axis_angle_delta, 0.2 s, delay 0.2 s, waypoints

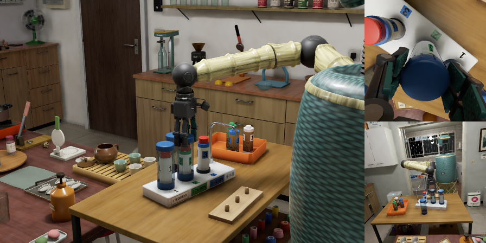R 723 -25 1082, -1 0 -100, -42 91 0, 60. Base. Camera -453 936 1616, 74 -60 -29, -63 -78 -1

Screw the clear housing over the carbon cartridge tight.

position: 0.1 -0.1 0.0; rotation: 0.00 -0.01 -1.00 48.4; gripper: 5.0
base: 0.1 0.0 0.0
